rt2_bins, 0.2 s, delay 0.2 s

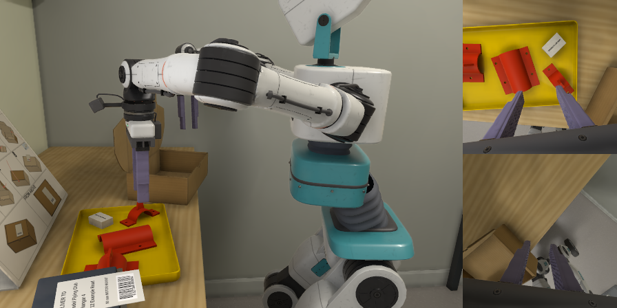R 499 -264 948, -8 14 -99, -73 -68 -3, 38. L 478 250 897, 1 0 -100, 48 -88 1, 63. Base. Camera 181 967 1201, 12 -96 -27, -99 -14 3

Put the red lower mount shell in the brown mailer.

0 135 121 131 135 133 102 180 128 141 121 127 129 138 130 128 128 128
